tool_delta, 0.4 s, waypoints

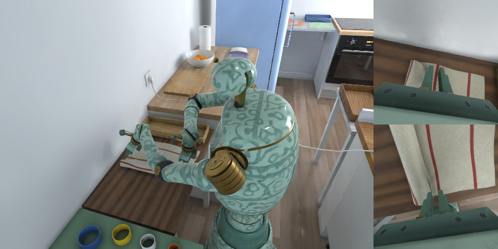R -52 894 844, -15 99 5, 34 0 94, 14. L -367 896 956, -53 82 19, 34 0 94, 14. Base. Camera 1754, -3 60 80, 100 5 0

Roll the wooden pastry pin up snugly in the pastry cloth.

R523547463500499500509 L503496465494483479510 B500500500
